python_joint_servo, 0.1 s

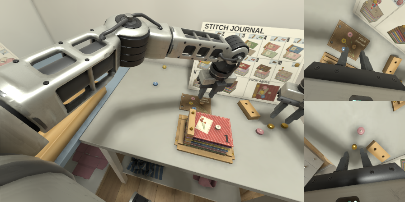R joints 83 36 -87 64 -95 87 -143, 564 -259 63, 0 0 -100, 15 99 0, 34. L joints 93 0 -105 56 -89 78 86, 561 2 68, 15 8 -98, 50 -87 0, 34. Torso joints 344. Base. Head 25 46. Camera 113 34 438, 63 30 -72, 43 -90 0
right.servo_j([1.451, 0.620, -1.511, 1.121, -1.657, 1.520, -2.490])
right.gripper.move(0.034)
left.servo_j([1.616, -0.002, -1.840, 0.969, -1.556, 1.356, 1.502])
left.gripper.move(0.034)
torso.move(0.344)
base.move(0.000, 0.000, 0.000)
head.move(0.440, 0.801)

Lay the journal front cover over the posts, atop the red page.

right.servo_j([1.451, 0.621, -1.510, 1.122, -1.656, 1.520, -2.490])
left.servo_j([1.583, -0.010, -1.852, 0.940, -1.571, 1.330, 1.490])
